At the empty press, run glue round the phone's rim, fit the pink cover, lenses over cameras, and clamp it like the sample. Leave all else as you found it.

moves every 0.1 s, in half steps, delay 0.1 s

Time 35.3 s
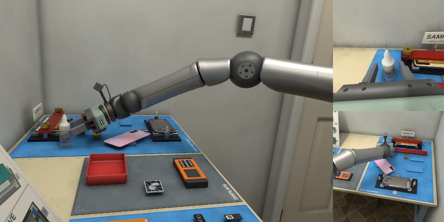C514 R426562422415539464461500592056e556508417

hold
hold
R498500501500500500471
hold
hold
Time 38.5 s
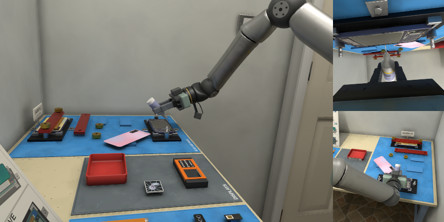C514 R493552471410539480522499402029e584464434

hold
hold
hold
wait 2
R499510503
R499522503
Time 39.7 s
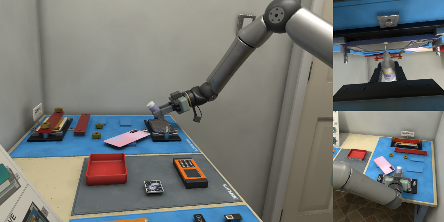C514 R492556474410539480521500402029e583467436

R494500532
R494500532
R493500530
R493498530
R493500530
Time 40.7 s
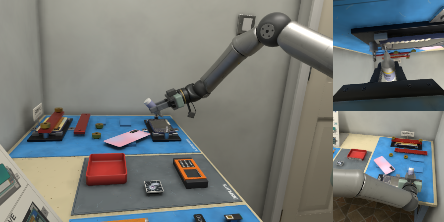C514 R487556490410539480521500402029e581477444

R479500497
R472500494
R470498493
R470500493
R470500495
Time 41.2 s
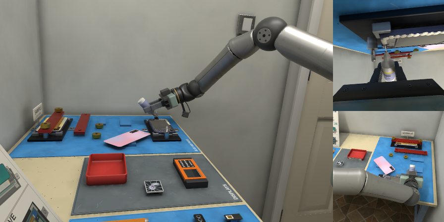C514 R480556489410539480521500402029e579481443

R470500493
R471498492
R476500492
R483500493
R490500489
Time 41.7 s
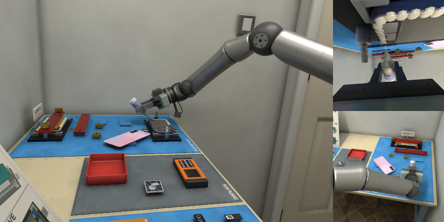C514 R472556487410539480521500402029e576484441

R497500486
R501498479
R504498473
R506500468
R507500470
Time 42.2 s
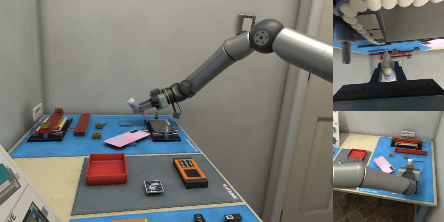C514 R472556481410539480521500402029e576480438

R507500470e495482482
R507500470
R506500468
R507500470
R507498470
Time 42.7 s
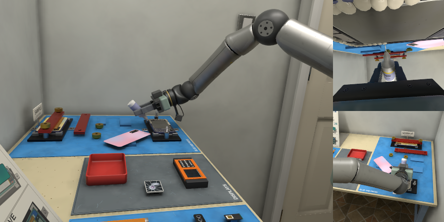C514 R474556473410539481521500402029e576474434

R505500470
R504500482
R502500495
hold
hold
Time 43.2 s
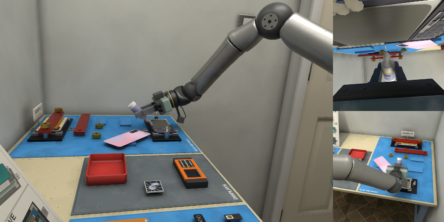C514 R475556468410539481521500402029e576472432

R504500487
R507500474
R506498468
R506500468
R506500468
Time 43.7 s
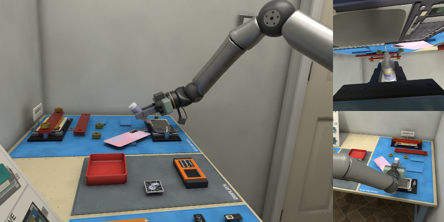C514 R477556462410539481521500402029e577469429

R506500468
R507500470
R507500470
R507500470
R508498471
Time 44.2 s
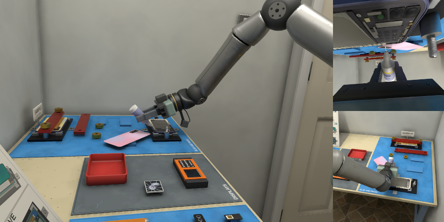C514 R479556453410539481521500402029e577465425

R508500480
R510502488
R512500494
R516498496
R523498502
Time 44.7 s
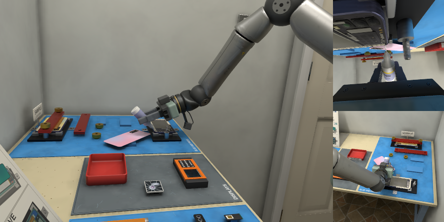C514 R482556449410539480521500402029e578462424

R530500505
R531500509
R531502509
R530500507
R530498505
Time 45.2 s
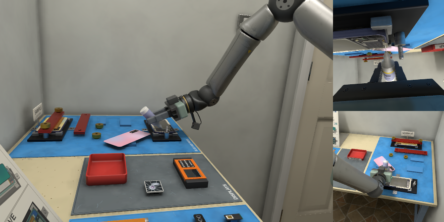C514 R490556451410539481521500402029e582460425

R528500506
R522500509
R516500510
R508500512
R502500517
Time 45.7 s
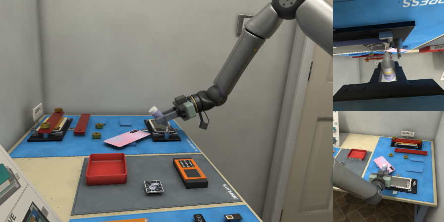C514 R496556453410539480521500402029e583459426

R498500523
R496500527
R493500530
R493500530
R493500530
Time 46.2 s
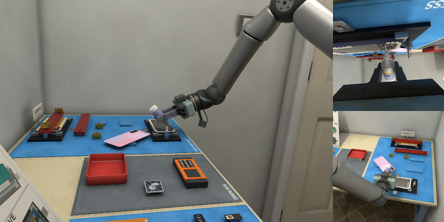C514 R495556460410539480521500402029e583461430

R494500532
R494500532
R494498532
R493500530
R493496526
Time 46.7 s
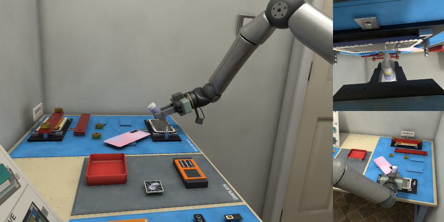C514 R493556469410539480521500402029e582465434

R495490521
R497478513
R500472504
R500480500
hold
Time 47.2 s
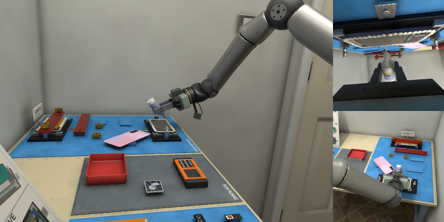C514 R492551473410539480521500402029e584464434

R500500500
hold
R496500497497500499500
R483500488485504496500
R467500474470512493500
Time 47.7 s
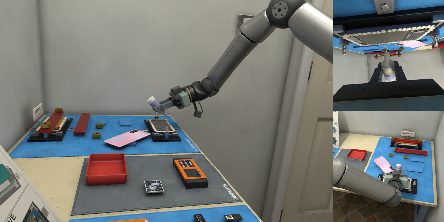C514 R491551472410539480521497402029e583464433

R451502460449520488500
R440502452433526482500
R435502452423528481500
R435502452420530480500
R435504452418532479500
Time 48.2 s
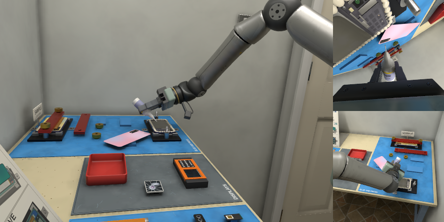C514 R476551461411539477496442419029e578468431

R435504447417532477500
R437504451418532474500
R435504452418532474500
R435504450418532474500
R435506452418532474500
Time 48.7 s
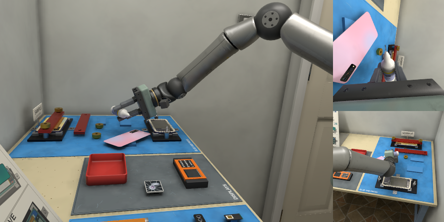C514 R458553447413540472461408490029e572476428

R437506451419532473500
R437506451419532473500
R435506452419532472500
R435508452420532471500
R438510453423532472500
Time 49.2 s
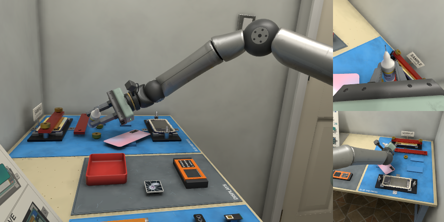C514 R441554434414540467449438560029e565486425

R442512455428530473500
R450516463444522477500
R460518469461516484500
R475522481478510491500
R489522492489504496500
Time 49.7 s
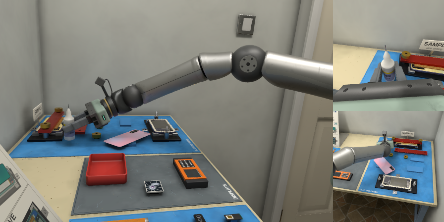C514 R427558423415540464459495591029e557504417

R496516497
R497510499
hold
hold
hold
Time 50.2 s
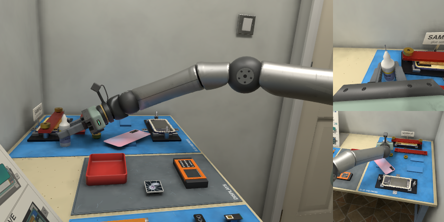C514 R425562422415539464461500592029e556509416

R500500500500500500517
hold
hold
hold
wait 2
R514494506
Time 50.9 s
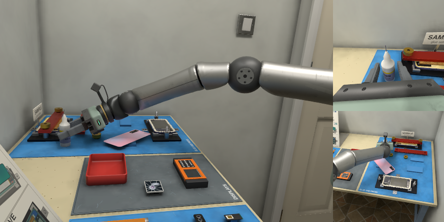C514 R425562422415539464461500592046e556509416

R528488511
R538480517504498500500
R543480519513494500500e518432509
R542476517530486503500e516436496
R534480514548476503500e512450489
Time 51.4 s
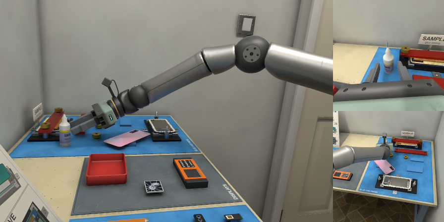C514 R435557426417543464456488589046e560492419

R528486511562468502500
R525490510567462504540
R526494507569458503540
R528496511568456502525
R527498509565452501500
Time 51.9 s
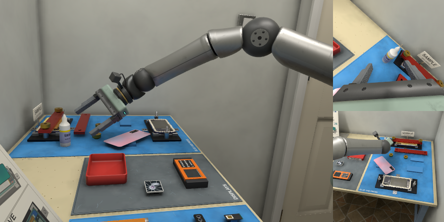C514 R442555428426560468434445550092e562485415

R526498512563450500500
R527500509558446500500
R530500510558444500500
R529502512555442499500
R529500508552440496500
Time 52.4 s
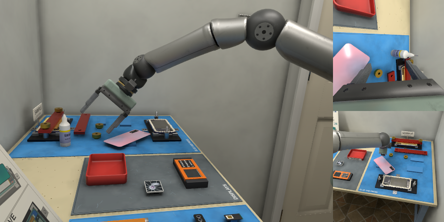C514 R450554432442578475429437468092e562480411

R530504510551438494500
R530504510548436494500
R529504512544434494500
R529506512541432493500e494508492
R530506512539430489500
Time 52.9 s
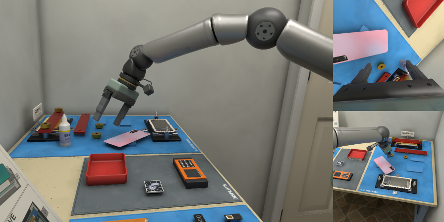C514 R459555435461590483468469411092e562480409

R530506510537428488500
R530506512532428488500
R530508510529426487500
R530508510526426485500
R529510512523426484500
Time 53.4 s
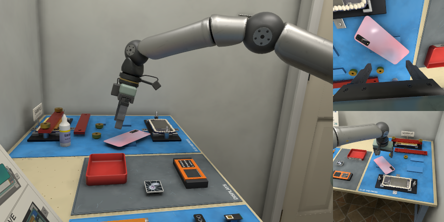C514 R467557438482598492535498406092e560484409

R528512511519424484500
R527516509516426483500
R524516508512440485500
R518514504507456487500
R511508504504476494500
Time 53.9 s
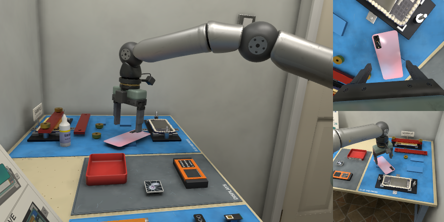C514 R474561440499600499583500444092e558489409

hold
R500498500
hold
hold
hold
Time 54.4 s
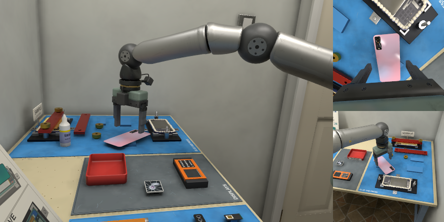C514 R474561440500600500584500446092e558489409

R499510498
R499522498
R498528501
R498528501
R500522500
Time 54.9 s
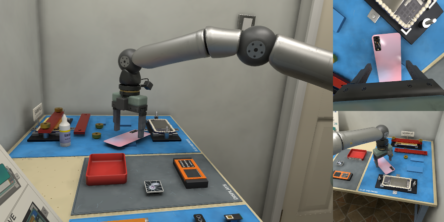C514 R474567440500600500584500446092e558491410

R500514500
R500506500
hold
hold
R500500500500500500478
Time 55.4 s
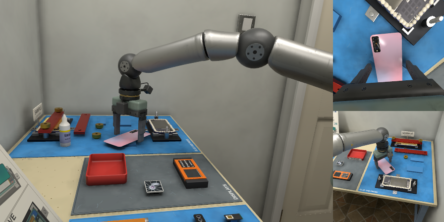C514 R474569440500600500584500446092e557492410

hold
hold
hold
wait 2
R500490500
R500478500
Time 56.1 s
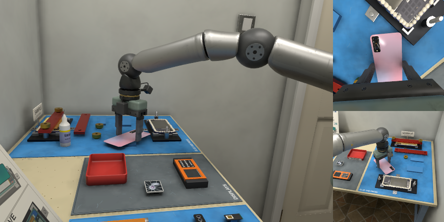C514 R474568440500600500584500446073e558492410

R502466504500508500500
R505462509500518500500
R507466514500532500500
R510472520499546498500
R513482525499556498500
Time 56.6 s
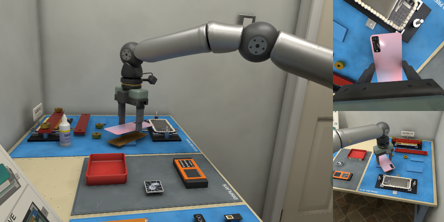C514 R476559443500600500569500428073e559488410

R514486529500560500500
R516490528500562500500
R514494529502562499500
R514496529502560499500
R514496529500562500500e502498499
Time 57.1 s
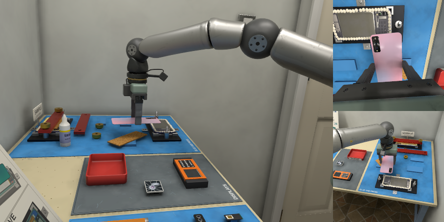C514 R480557451500600500517500401073e560486412

R515498530500562500500
R514502529500562500500
R517504529500562500500
R517502529500560500500
R514504529500560500500
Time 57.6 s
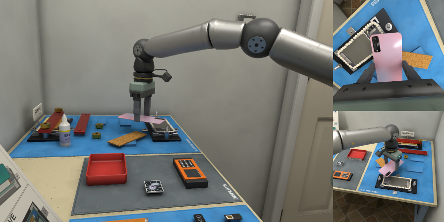C514 R484557459500600500458500409073e561485413

R514506529500562500500
R514510529500562500500
R514512529501562502500
R514514527501560502500
R513514525500558500500
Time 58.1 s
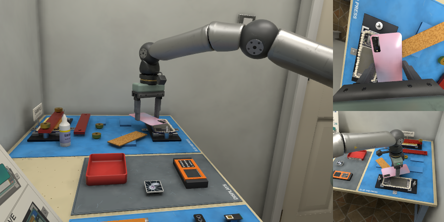C514 R488560467500600500414500449073e561486416

R511518521500548500500
R508518516500534500500
R505510506500516500500
R501502502500504500500
hold
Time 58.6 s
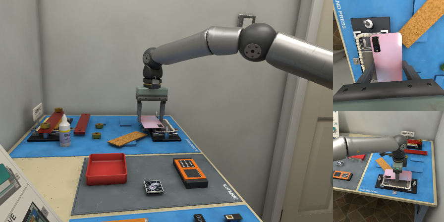C514 R490563471500600500403500474073e561488417

hold
R511502504500504500500
R522502504500508500500
R531500504500506500500
R535502507
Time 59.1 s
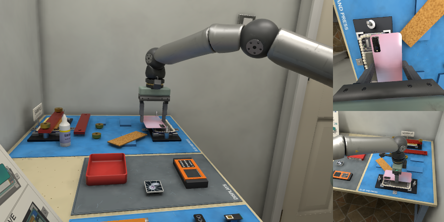C514 R494563472500600500402500478073e562484415

R533504508
R526504507
R515506504
R507508501
R502510499
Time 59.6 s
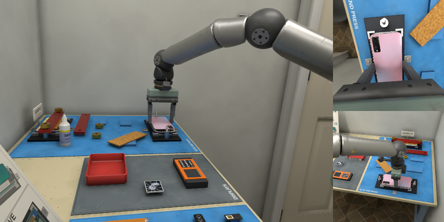C514 R500565473500600500402500478073e564479414

R500508500
hold
hold
R500500500
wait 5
R502500499500504500500
R504500498500508500500
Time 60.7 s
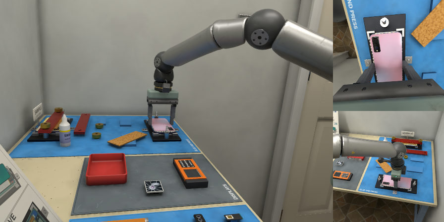C514 R500566473500600500402500479073e563480414

R502500499500502500500
R498500501500494500500
hold
R498500501
hold
R500500500
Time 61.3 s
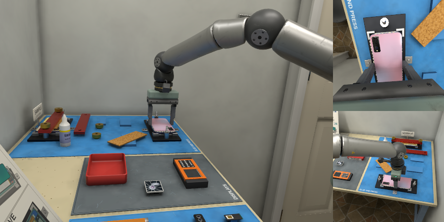C514 R500566473500600500402500478073e563480414

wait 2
R503500501
hold
R498500501
R497500499
hold
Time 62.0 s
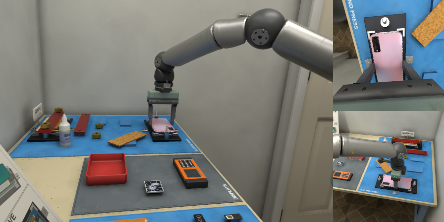C514 R500566473500600500402500478073e564480414

hold
hold
R500500500500500500510
R500500500500500500509
hold
hold
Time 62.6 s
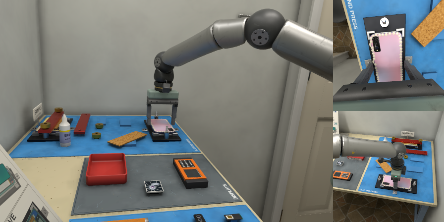C514 R500566473500600500402500478082e563480414

R500498500
R499490498e496500493
R495480494500504500500
R483476479498518501500
R469476464496534502488
R451482444495552503500
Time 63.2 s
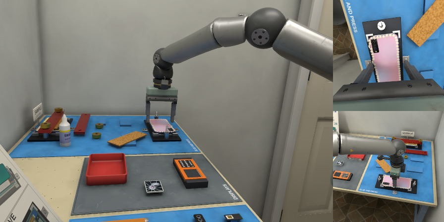C514 R498561470499600499401499488081e563480411

R440492430492566502500
R439500428491568500500
R444506434491564500500
R457508450494548501500
R472510467496530502500
